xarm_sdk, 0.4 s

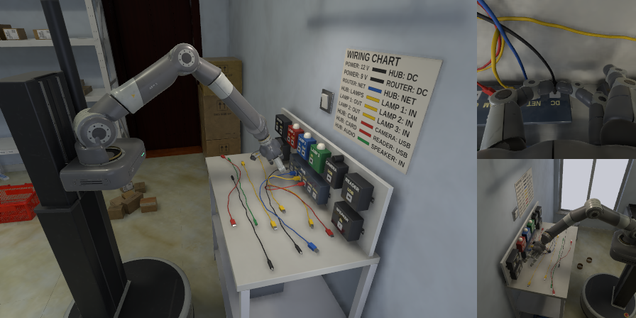R 765 257 49, 49 11 -87, -12 99 6, 4, tips 0 -17 159, 30 94 176, 0 9 161, -30 94 176. Camera 507 -860 671, 4 89 -45, 100 -4 -1
arm.set_servo_cartesian([764.6, 257.3, 49.5, 176.3, 29.6, -174.6])
arm.set_gripper_position(20)
arm.move_thumb(0.0, -17.5, 159.2)
arm.move_index(30.3, 94.0, 176.4)
arm.move_middle(0.0, 9.4, 160.9)
arm.move_ring(-30.3, 93.8, 176.4)

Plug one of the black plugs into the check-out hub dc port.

arm.set_servo_cartesian([777.8, 259.6, 48.7, 176.3, 29.8, -174.6])
arm.set_gripper_position(0)
arm.move_thumb(0.0, -8.0, 153.5)
arm.move_index(30.3, 94.2, 176.3)
arm.move_middle(0.0, -2.6, 153.7)
arm.move_ring(-30.3, 94.0, 176.3)
